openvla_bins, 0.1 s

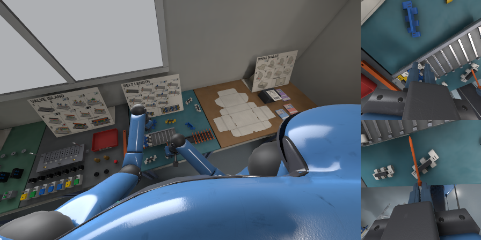R -64 231 779, -24 56 79, 93 -10 35, 6. L -223 70 839, 0 53 85, 87 42 -26, 15. Base. Camera 848, 0 -53 -85

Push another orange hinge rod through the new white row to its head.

107 136 125 126 122 132 0 128 123 129 128 134 137 40 128 128 128
